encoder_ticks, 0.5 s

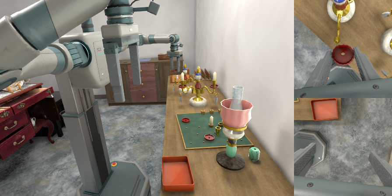R joints 106 76 -76 111 -75 115 -140, 453 -478 442, 0 0 -100, 0 -100 0, 128. L joints 91 87 -92 110 88 -88 84, 455 571 237, 2 2 -100, 87 -49 1, 52. Torso joints 790. Base. Camera 638 -913 594, -28 89 -37, 96 26 -9
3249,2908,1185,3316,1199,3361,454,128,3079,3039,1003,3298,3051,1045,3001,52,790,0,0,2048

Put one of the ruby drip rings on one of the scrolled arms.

3249,2908,1185,3316,1199,3361,453,128,3064,3058,1000,3272,3042,1062,2958,42,790,0,0,2048
